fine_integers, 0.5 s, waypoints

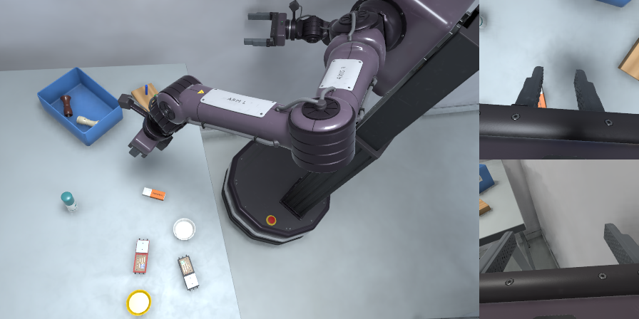R 419 9 118, 79 53 -30, 55 -84 -4, 110. L 327 577 149, 30 15 -94, 24 -97 -8, 38. Camera -1 858 1001, 13 -46 -88, -74 -63 22
41912,879,11790,-21929,-6183,-15834,11000,32720,57677,14916,-29651,-3461,-4847,3827

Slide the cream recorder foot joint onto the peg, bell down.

41902,866,11838,-21907,-6177,-15853,11000,52318,58630,11766,-30616,-7210,146,3827
